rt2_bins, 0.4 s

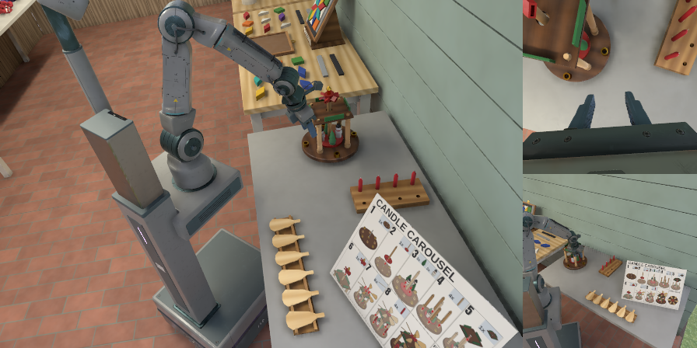R 373 -294 215, 27 -13 -95, -44 -90 0, 46. Base. Camera -507 -927 1027, 51 53 -67, 62 -78 -14

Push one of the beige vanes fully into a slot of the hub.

0 62 116 93 128 129 108 126 128 128 128
